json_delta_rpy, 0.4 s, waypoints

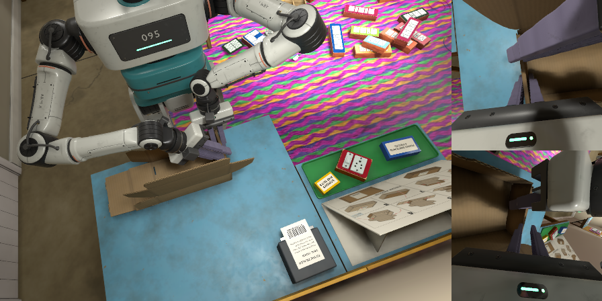R 408 94 99, 8 66 -74, -10 75 66, 21. L 361 92 38, 38 -1 -92, 1 -100 1, 14. Base. Camera 811 48 917, -45 6 -89, 30 95 -9

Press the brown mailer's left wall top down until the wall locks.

{"right": {"position": {"x": 0.4, "y": -3.0, "z": -29.8}, "rotation": {"roll": -2.8, "pitch": 0.5, "yaw": -0.4}, "grip": 0.18}, "left": {"position": {"x": 1.5, "y": -0.1, "z": -1.7}, "rotation": {"roll": -0.1, "pitch": 0.3, "yaw": 0.0}, "grip": 0.10}}
